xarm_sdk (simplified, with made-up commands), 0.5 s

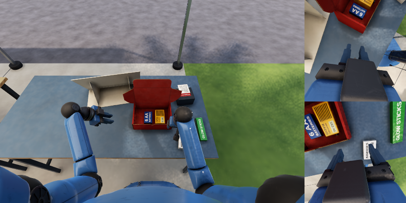R 454 -140 900, 21 -2 -98, -9 -100 0, 80. L 483 241 940, 25 -53 -81, -94 -33 -7, 28. Base. Head 0 54. Camera 103 0 1634, 59 0 -81, 0 -100 0
right.set_servo_cartesian([453.7, -140.3, 899.5, 180.0, -12.3, -5.3])
right.set_gripper_position(721)
left.set_servo_cartesian([483.2, 240.8, 939.8, -175.1, -35.6, -73.4])
left.set_gripper_position(252)
base.move(0.0, 0.0, 0.0)
head.move(-0.1, 54.0)

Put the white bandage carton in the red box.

right.set_servo_cartesian([389.4, -189.1, 871.2, 179.6, -12.0, -8.9])
left.set_servo_cartesian([483.4, 240.8, 939.7, -175.1, -35.6, -73.4])
base.move(0.1, 0.1, 0.0)
head.move(0.0, 54.0)
